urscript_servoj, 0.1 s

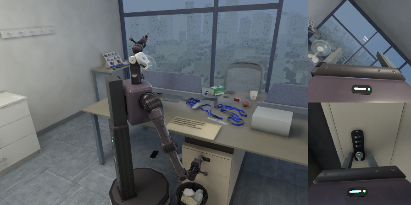R joints 13 17 -68 20 59 55 -15, 476 -205 86, 81 59 0, 0 0 -100, 42. L joints 78 58 -1 133 -1 -108 56, 295 442 999, 56 77 30, 46 -60 65, 110. Torso joints 595. Base. Camera -390 -1376 1179, 35 86 -38, 92 -40 -5
servoj([0.2279, 0.2981, -1.1785, 0.3510, 1.0243, 0.9583, -0.2615]) # right
rq_move(158) # right
servoj([1.3562, 1.0053, -0.0129, 2.3190, -0.0260, -1.8890, 0.9831]) # left
rq_move(0) # left
set_torso([0.595])
set_base([0.000, 0.000, 0.0000])

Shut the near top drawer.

servoj([0.2428, 0.2826, -1.1727, 0.3370, 0.9972, 0.9599, -0.2800]) # right
set_base([0.000, 0.000, -0.0001])
